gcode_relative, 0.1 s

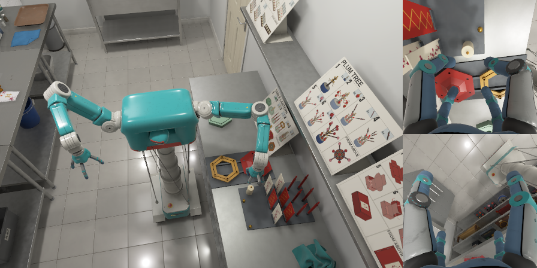R 293 -385 1284, 0 0 -100, 0 100 0, 126, tips 0 -73 123, 72 0 123, 0 72 123, -72 0 123. L 429 490 1090, 1 0 -100, 60 -80 1, 59, tips 0 37 123, 37 0 123, 0 -36 123, -36 0 123. Base. Camera 1039 72 2451, -58 10 -81, 18 98 0

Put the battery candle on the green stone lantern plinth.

T2 G91 G1 X-1.6 Y1.9 Z-15.0 A0.0 B0.0 C0.0 S60.1
